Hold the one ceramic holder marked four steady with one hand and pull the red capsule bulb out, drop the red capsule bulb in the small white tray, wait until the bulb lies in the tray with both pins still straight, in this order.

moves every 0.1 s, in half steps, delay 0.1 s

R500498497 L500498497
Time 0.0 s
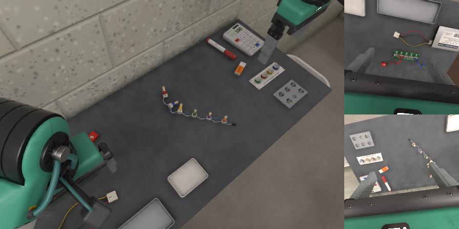C561 R566596347500600500422500437110e647581328 L465610273500600500422500437110e446590188

R497500500 L505500504502496499500e502492503
R491504501501500502500e493494500 L510504515504490499500e505484507
R483508504e492486499 L517510527507482500500e507478510
R477510506501500504500e489482498 L522512538510476500500e509476516
R471514508e486482498 L526514548512470499500e512484524
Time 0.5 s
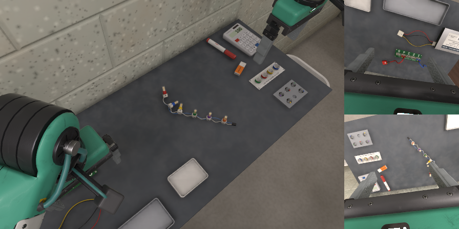C561 R562598348499600500422499437110e646579327 L468612279500600505431504428110e447585190

R470514509501500504500e482480498 L528516551513468498493
R468516510501502504500e480490499 L529518553512466496500
R468516510502502506495e477498502 L529520553514464495494
R466520511502500506500 L529518553514464495500
R468518510500500507496 L527518549514466495494
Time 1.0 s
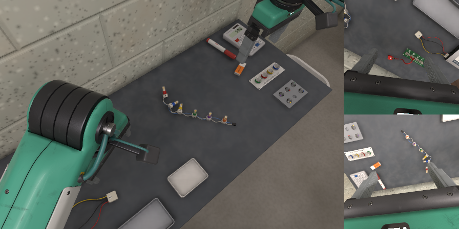C561 R554603351495600500422496438105e642577327 L476617293500599516457514411097e451587198

R468518510 L525518551515466494500
R467518508501500504496 L526520548514466492494
R467520508502500506500 L525518546514466492500
R467520508502502506496 L525518546516464491494
R468518510502502506500 L525518546515466490500
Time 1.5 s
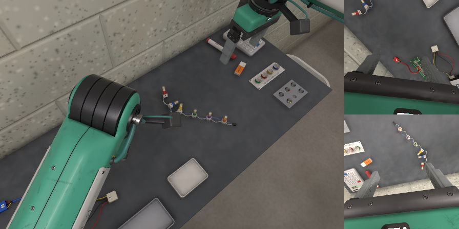C561 R545609355490599500422492438093e636579328 L482622307499596528488528405079e454590205

R467520508502500506496 L524518544515466490494
R468520510500500507500 L521518544515466490500
R467520508500500507496 L521520541514466488494
R469520507 L520520540514468485500
R469522507502502506495 L520518540515468487494
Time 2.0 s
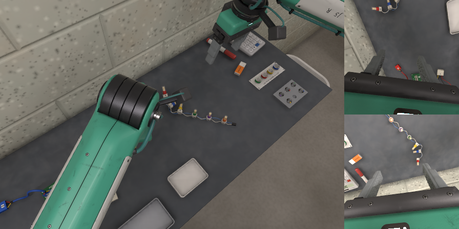C561 R537615358485599500422488438085e630582328 L488628319499592539520538410067e458595211

R469522507500502507500 L519518538514468485500
R470522509500500507496 L520518535514468485494
R470524509502500506500 L518518536516468484500
R470522509502502506495 L515520536515468483494
R470522506500502507500 L516518533515470483500
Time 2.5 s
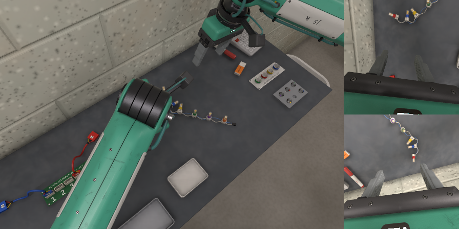C561 R528621361479598501422484439071e625586328 L492633329499587550551544426049e462602215

R470524506500500507495 L515518531515470483494
R473526507502500506500 L513518530513470481500
R471524508502500506494 L515518531515470480494
R472526505501502509500 L513520530515472480500
R472526505501502509495 L512520528515472480494
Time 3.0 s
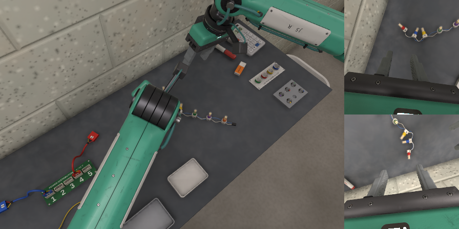C561 R521628363473596501423479440060e621590328 L496639338499580560576540448037e465609218

R475526506500502507500 L513518525514472478500
R475528506500500507495 L512518524514472478500
R475530506501500509500 L507520524514474478500
R476528504501500509500 L507520524516474477500
R478530503500502507500 L508518521514474475500
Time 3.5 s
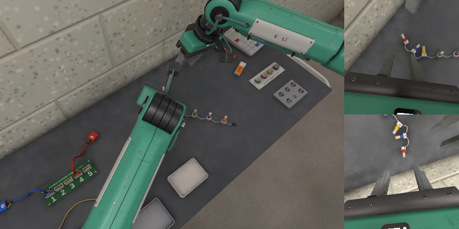C561 R514636366467594501424474440050e617595328 L499645346498572569592528474031e469617220

R478530503501502509500 L509518520514474475500
R478532503501502509500 L507518520514476475500
R480532502501500509500 L505522518515476473500
R481532501501500509500 L504520517515476473500
R484532501500500510500 L506520515513478474500
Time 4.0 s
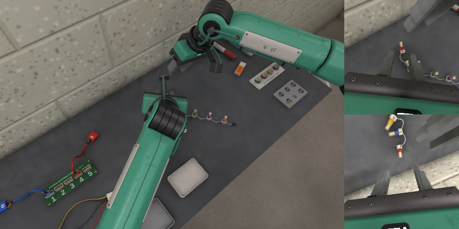C561 R508646367460591502426469441050e615601327 L500650351498563577600506498031e473628221

R486530500500502510500 L505516514514480475500
R487530499500502507500 L502516510513482476500
R492524499501500504500 L501514509511484480500
R494520499 L502512506509488484500
R496514498 L502514506506492488500
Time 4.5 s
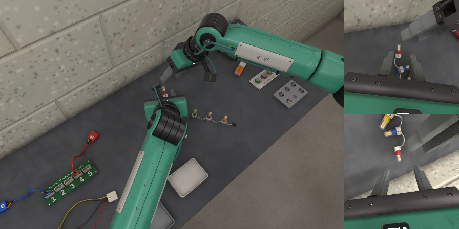C561 R505653368455589502427464442050e615606327 L501655355498556583598485513031e478637220

R498510497 L500518507
R499506496 L501516504
hold
hold
hold
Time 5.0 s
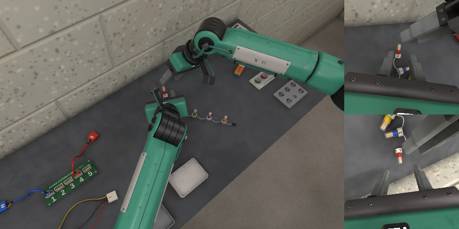C561 R505655368455589502427464441050e614607327 L501658356498555584598483514031e479639220

hold
hold
R499494496 L499494496
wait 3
R499502496500500500495 L500506503
R498508497500500500492 L497516509499500498495
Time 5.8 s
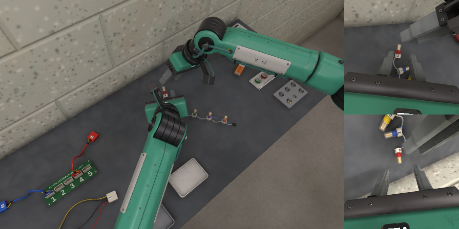C561 R505655368455589502427464441045e614607327 L501658356498555584598483514031e479639220

R494514499500500500492 L497526517
R493518500499500498500 L498530521497498500495
R492520499497500500492 L499532523497498500500
R492518499497500500500 L499530523
R494516499499500498497 L498524518
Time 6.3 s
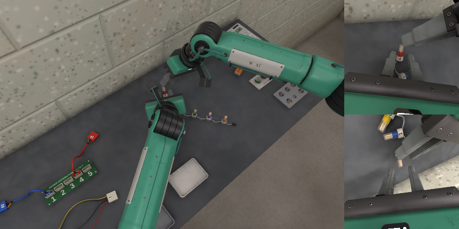C561 R503660368455589500427464442029e611610326 L500667363498556583597482515024e485639225

R493512497 L499516513
R495508496 L499508508
R496504498 L501504504
hold
hold
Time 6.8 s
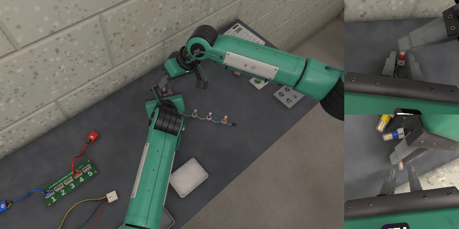C561 R502663368456590500427464442026e609611325 L500670365498556583597482515024e488639227

L499496496500500500492
hold
L500498497500500500493
L500498497
L500496497502500499493
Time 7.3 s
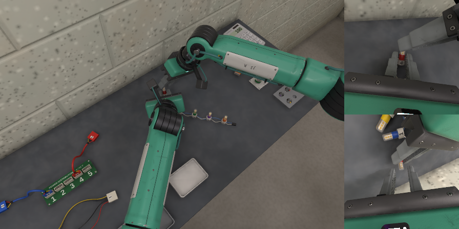C561 R502663368456590500427464442026e609611325 L500670365498556582597482515016e488638227

hold
L499498496
hold
hold
R497504495500498500497
R494510495
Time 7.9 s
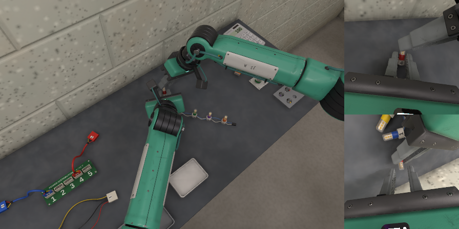C561 R502663368456590500427464442026e609611325 L500670365498556583597482515016e488639227

R494512495
R495510496
R495508496
hold
R498500497
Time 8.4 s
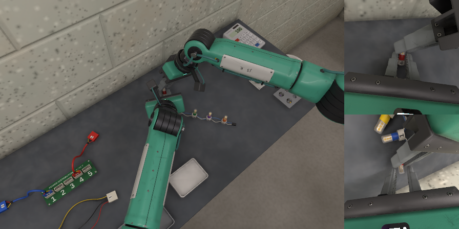C561 R500666368456590500427464441023e607612324 L500670365498556583597482515016e488639227

R500498497500500500492
hold
hold
R500496497500500500494
hold
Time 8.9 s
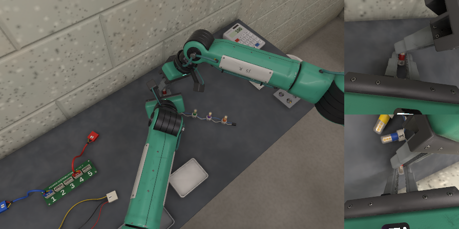C561 R500666368456590500428464441012e607613324 L500670365498556583597482515016e488639227

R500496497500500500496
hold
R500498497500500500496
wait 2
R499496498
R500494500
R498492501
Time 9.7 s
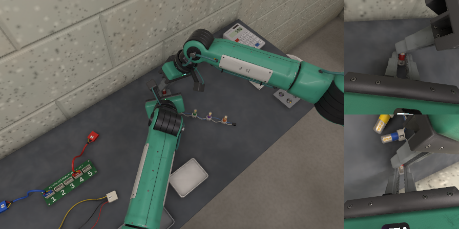C561 R500666368456590499428464441011e606612324 L500670365498556583597482515016e488639227

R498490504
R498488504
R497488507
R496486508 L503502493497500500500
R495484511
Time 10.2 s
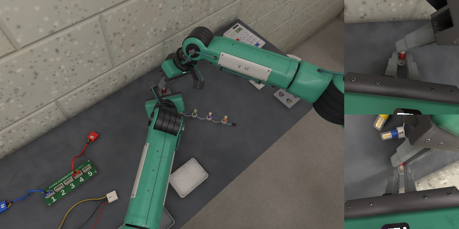C561 R500665370456590498428464442011e605612324 L500669366498556583597482515016e488639227

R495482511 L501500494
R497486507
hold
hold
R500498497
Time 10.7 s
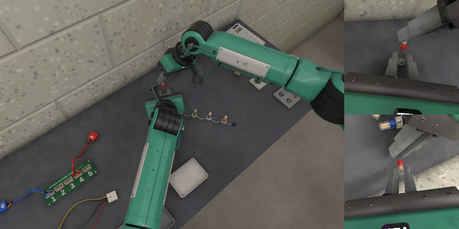C561 R499663372456590499428464441011e603610323 L500670365498556582597482515016e488638227

hold
R500496497 L499498496500500500515
R502492503 L499498496500500500508
R505486511
R506482513
R508482511
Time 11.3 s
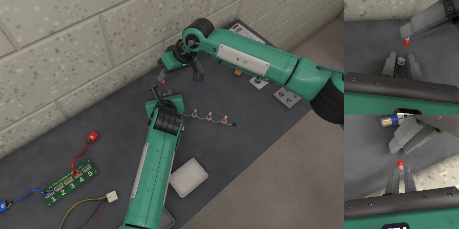C561 R500661374456590499428463441011e602609323 L500670365498557582597482515024e488638227

R508482509 L500496497
R509480506502500499500
R517472500505500497500 L501490492
R526464489507500493500 L500482483
R534458464509500489500 L499468471
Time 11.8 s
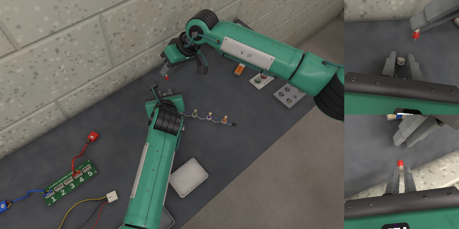C561 R503655376458591502427467441011e606606325 L500668364498557582597482515024e487639226

R534460437509500489500e553468517 L497454461
R535468414509500489500 L491440445
R535476400508500490500 L486430434e441488458
R531484393506500488500 L480430429e439484455
R527490391506500488500 L475432425500500500506
